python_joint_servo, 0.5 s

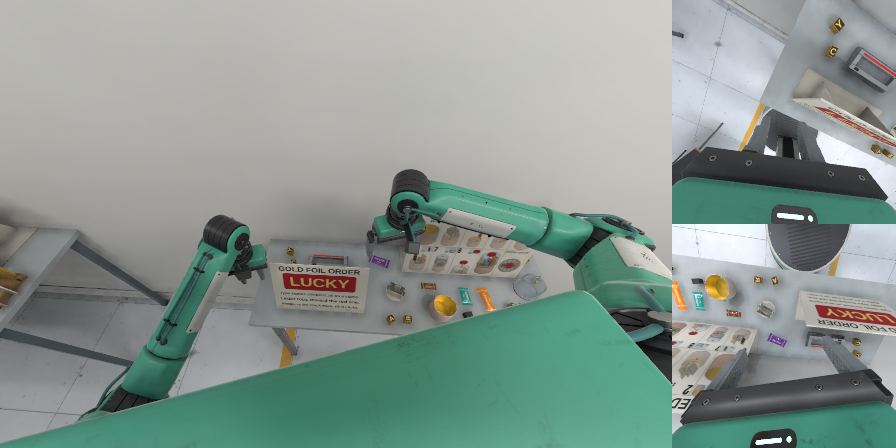R joints 42 54 -58 125 -117 97 -118, 437 -246 301, 0 0 -100, 0 100 0, 110. L joints 19 16 -33 110 26 -115 41, 479 134 224, 0 0 -100, 0 -100 0, 40. Torso joints 892. Base. Camera 127 -21 874, 59 -14 -80, -24 -97 0
right.servo_j([0.737, 0.934, -1.016, 2.187, -2.040, 1.701, -2.056])
right.gripper.move(0.110)
left.servo_j([0.327, 0.283, -0.575, 1.920, 0.453, -2.013, 0.710])
left.gripper.move(0.040)
torso.move(0.892)
base.move(0.000, 0.000, 0.000)

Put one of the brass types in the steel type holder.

right.servo_j([0.737, 0.932, -1.017, 2.189, -2.041, 1.703, -2.053])
left.servo_j([0.326, 0.284, -0.574, 1.922, 0.454, -2.013, 0.710])
base.move(0.004, -0.051, 0.088)
